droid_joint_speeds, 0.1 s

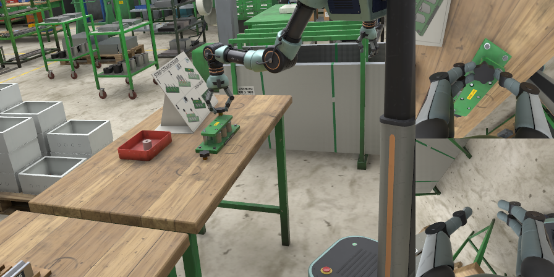R joints -35 81 92 57 -46 -149, 374 -641 152, 21 -28 -94, -94 21 -27, 45, tips 0 -31 145, 12 31 146, -12 30 147. L joints 26 1 69 1 -95 52, 554 243 102, 0 0 -100, -62 -79 0, 30, tips 0 23 145, 12 -23 146, -12 -24 146. Torso joints 916. Base. Camera -785 1577 722, 68 -63 -37, -71 -70 -11

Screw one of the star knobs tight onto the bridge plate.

[-0.01, 0.01, 0.00, 0.01, 0.01, 0.01, 0.64, 0.000, 0.000, 0.000, 0.000, 0.000, 0.000, 0.000, 0.000, 0.000, -0.02, 0.02, 0.06, 0.02, -0.03, -1.69, 0.88, 0.000, 0.000, 0.000, 0.000, 0.000, 0.000, 0.000, 0.000, 0.000, 0.000, 0.000, 0.000, 0.00]
